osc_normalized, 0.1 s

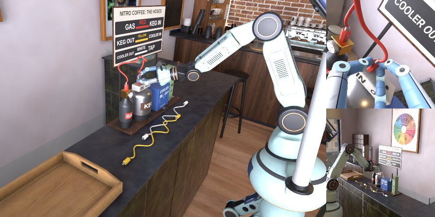R 647 97 1142, 91 32 -27, 36 -92 12, 7, tips 0 -25 145, 6 0 147, -4 2 147. Base. Camera 100 996 1538, 37 -81 -46, -88 -46 9

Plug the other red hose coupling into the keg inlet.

[0.001, 0.000, 0.012, 0.000, 0.000, 0.000, 0.62, 0.000, 0.000, 0.000, 0.000, 0.000, 0.000, 0.000, 0.000, 0.000, 0.000, 0.000, 0.000]
